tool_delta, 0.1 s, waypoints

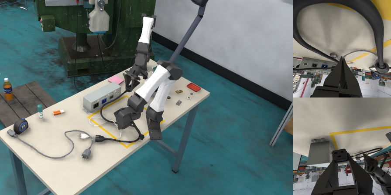R 43 1115 1502, -39 75 -54, 82 2 -57, 32. L 10 1167 1208, -51 74 44, -65 1 -76, 2. Camera 2039, 8 61 79, 99 -13 0

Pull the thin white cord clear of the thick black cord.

R499500500500499500495 L500500500500500500498
